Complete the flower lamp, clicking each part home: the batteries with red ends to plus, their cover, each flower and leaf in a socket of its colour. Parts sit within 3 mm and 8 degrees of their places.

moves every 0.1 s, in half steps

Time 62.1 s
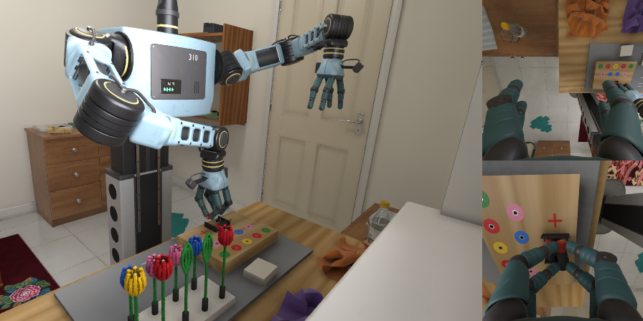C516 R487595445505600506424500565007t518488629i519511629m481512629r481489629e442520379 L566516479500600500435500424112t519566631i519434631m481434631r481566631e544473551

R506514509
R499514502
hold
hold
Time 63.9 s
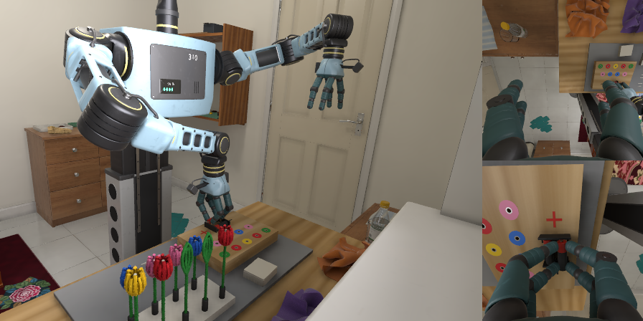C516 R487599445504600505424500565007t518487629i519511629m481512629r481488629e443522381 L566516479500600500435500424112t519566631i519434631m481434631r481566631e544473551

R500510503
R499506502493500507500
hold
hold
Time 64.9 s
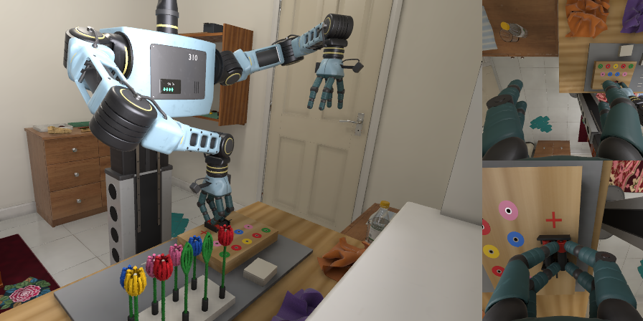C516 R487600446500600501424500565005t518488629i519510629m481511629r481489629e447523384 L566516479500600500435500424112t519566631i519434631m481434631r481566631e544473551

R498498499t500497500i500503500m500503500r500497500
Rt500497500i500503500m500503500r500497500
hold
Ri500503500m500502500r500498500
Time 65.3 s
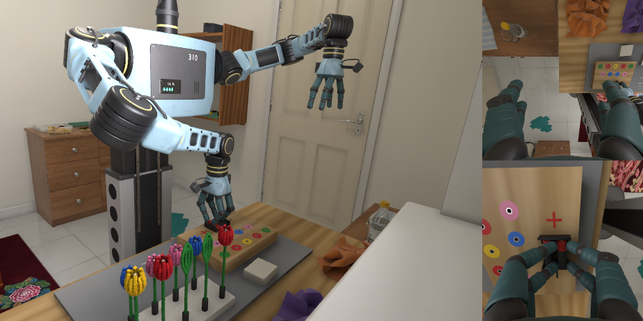C516 R487600445500600501424500565012t518485629i519514629m481515629r481486630e447522384 L566516479500600500435500424112t519566631i519434631m481434631r481566631e544473551

R497496500t500498501i500504501m500503501r500497501
R497490500t500497501i500504501m500503501r500496501
R497486500499500502500t500501502i500498502m500499502r500502502
R498486499i500497501r500503501
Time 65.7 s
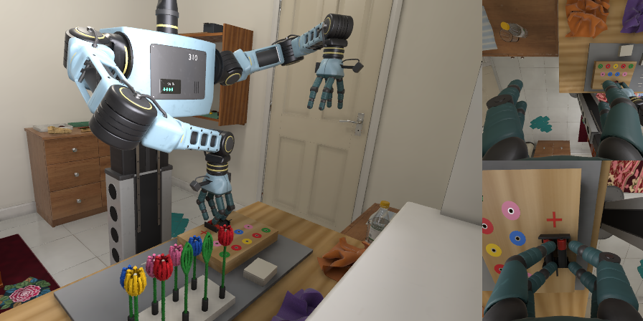C516 R487598445500600500424500565016t518483631i519516631m481516631r481484631e447522384 L566516479500600500435500424112t519566631i519434631m481434631r481566631e544473551

R500488497t501503501m500497501
Rt501503499i500496498m500496498r500505498
Rt500509497i500487495m500487495r500513495
Rt500503499i500496499m500495499r500504499
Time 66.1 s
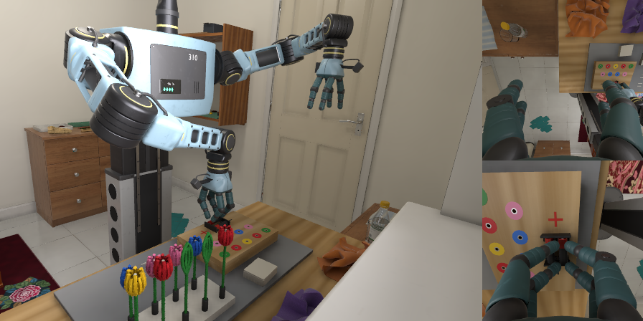C516 R487597445499600500424499565001t519490630i519508629m481509629r481492629e447521384 L566516479500600500435500424112t519566631i519434631m481434631r481566631e544473551

Rt500509496i500486494m500486494r500513494
Rt500501502i500501503m500500503r500500503
Ri500501503m500500502
Rt500501502i500501503m500500502r500500502
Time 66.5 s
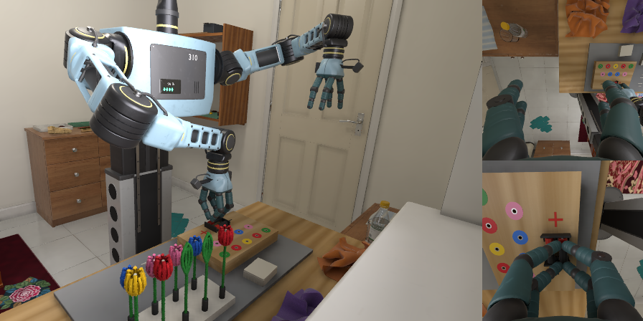C516 R487597445499600500424499565000t519491631i519507631m481508631r481493631e447521384 L566516479500600500435500424112t519566631i519434631m481434631r481566631e544473551

Rt500504500i500497501m500496500r500503500
Rt500509496i500487494m500487494r500514493
Rt500521487i500469479m500469479r500532479
Rt500517491i500475485m500475485r500526485
Rt500509496i500485492m500485492r500515492
Rt500502500i500495498m500495498r500505498
Rt500500499i500498498m500497498r500503498
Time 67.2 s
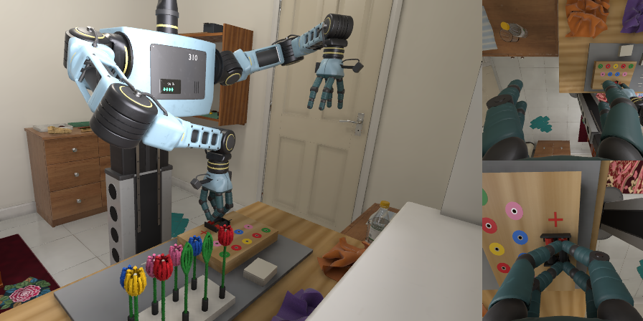C516 R487597445499600500424499565000t519493631i519506631m481507631r481494631e447521384 L566516479500600500435500424112t519566631i519434631m481434631r481566631e544473551

Rm500497498r500503498
R497500500t500501499m500497498
R497510500
R497522500
R497530500
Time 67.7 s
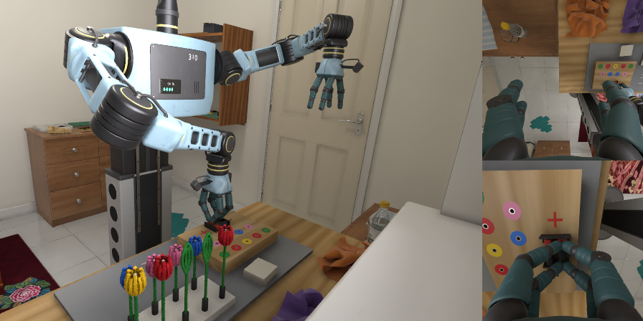C516 R487599445499600500424499565000t519493630i519506630m481507630r481495630e447522384 L566516479500600500435500424112t519566631i519434631m481434631r481566631e544473551

R498534499t500504498i500493497m500493497r500507497
R498530499t500504498m500492497
hold
Rr500508498
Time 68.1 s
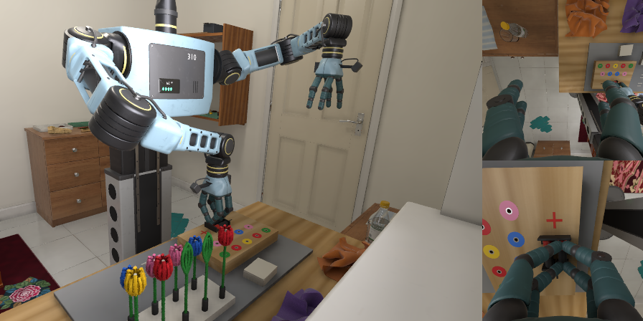C516 R487600445500600500424500565000t519493630i519506630m481507630r481494630e447523385 L565516479500600500435500424112t519566631i519434631m481434631r481566631e544473551

Rt500505499
Ri500492498m500492497
hold
R498514499t500501500i500496499m500495499r500504499
R498500499t500483503i500515503m500514503r500485503
R501484496t500464502i500536502m500535502r500463502
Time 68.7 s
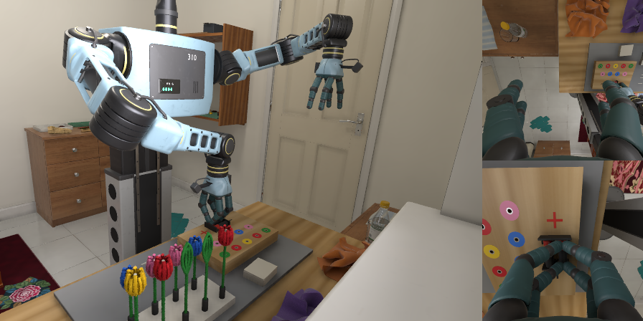C516 R487600445499600500424500565000t519491631i519507630m481508630r481494630e447523384 L566516479500600500435500424112t519566631i519434631m481434631r481566631e544473551

R506464487t500460501i500543501m500542501r500456501
R524458466t500459498i500533499m500536498r500457498
R541474441500496500500t500474497m500518498r500470496e497466480
R560488418500494500500t500493499i500507499r500490498
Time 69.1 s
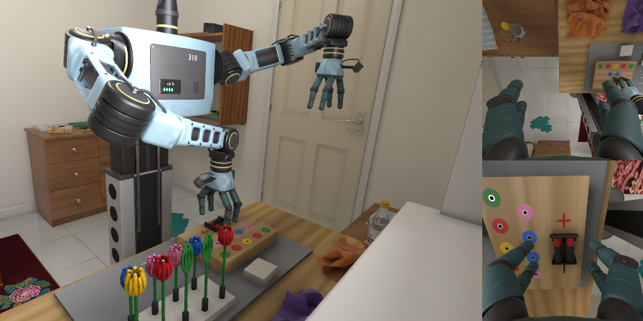C516 R491595441499600500423499564084t519447631i519548632m481549632r481449631e446519382 L566516479500600500435500424112t519566631i519434631m481434631r481566631e544473551

R573498400500492500500t500502500m500501499r500501500
R580500390500492497500t500504501
R584500383500492497500
R586502382500492497500
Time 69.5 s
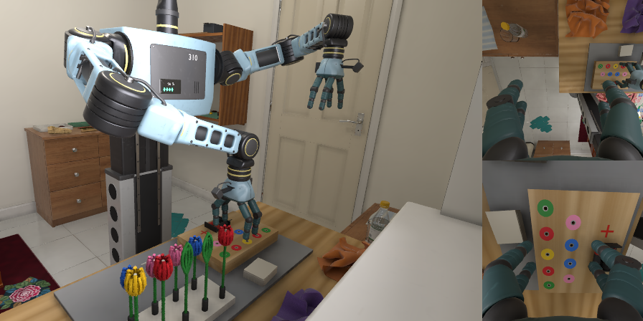C516 R504595424499600500421499561084t519449631i519550631m481550631r481449631e446516380 L566516479500600500435500424112t519566631i519434631m481434631r481566631e544473551

R584502383498492499500
R577504393
R566506409500496497500
R548512431
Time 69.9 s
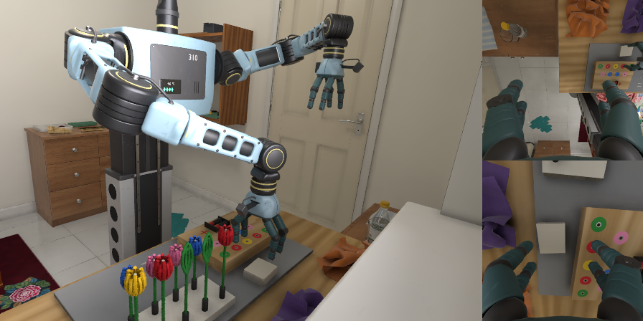C516 R517596406499600501418499558084t519450631i519550631m481550631r481449631e449515382 L566516479500600500435500424112t519566631i519434631m481434631r481566631e544473551

R529520459
R512520479498500499500
R503514492
hold
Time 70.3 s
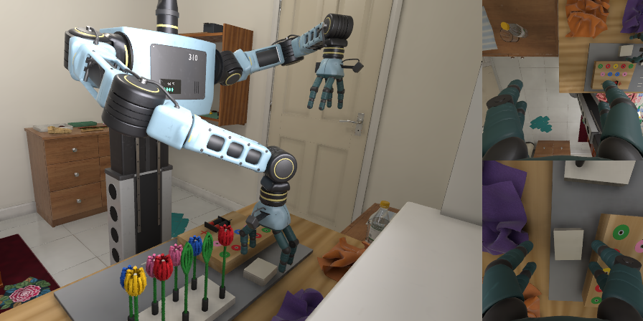C516 R521599401499600501418499557084t519450631i519550631m481550631r481449631e451517385 L566516479500600500435500424112t519566631i519434631m481434631r481566631e544473551

R497502500
hold
hold
R495504504t500504500i500496500m500496500r500505500
R494508505t500506501i500492501m500490501r500510501
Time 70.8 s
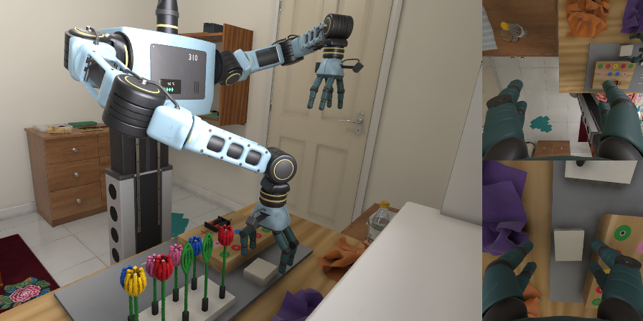C516 R521599401500600500418500557083t519450631i519549631m481549631r481450631e451517385 L566516479500600500435500424112t519566631i519434631m481434631r481566631e544473551

R494516505t500504500i500497500m500497501r500504500
R496524502500500497500t500508500i500488500m500486500r500513500
R497536500t500499500i500501500m500501500r500499500
R497546500t500503499i500497499m500498499r500502499
